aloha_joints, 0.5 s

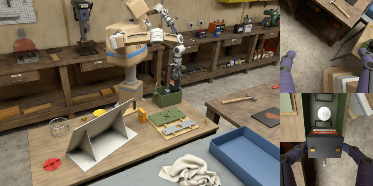R joints 105 -2 -116 70 -68 26 25, 426 -72 213, -5 4 -100, -76 65 7, 63, tips 0 -43 146, 0 37 147. L joints 66 121 -31 140 -58 24 -130, 294 429 433, 65 -19 -73, -2 -97 24, 126, tips 0 75 146, 0 -74 147. Torso joints 671. Base. Camera 747 -1579 924, -33 80 -49, 92 39 1
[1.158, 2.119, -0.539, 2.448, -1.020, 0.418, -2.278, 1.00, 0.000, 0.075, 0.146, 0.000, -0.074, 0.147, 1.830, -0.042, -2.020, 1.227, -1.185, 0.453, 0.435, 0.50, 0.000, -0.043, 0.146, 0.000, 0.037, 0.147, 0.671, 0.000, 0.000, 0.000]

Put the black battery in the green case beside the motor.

[1.159, 2.120, -0.540, 2.448, -1.019, 0.418, -2.278, 1.00, 0.000, 0.075, 0.146, 0.000, -0.074, 0.147, 1.669, -0.058, -2.075, 1.172, -1.092, 0.336, 0.422, 0.38, 0.000, -0.013, 0.139, 0.000, -0.006, 0.131, 0.671, 0.000, 0.000, 0.001]
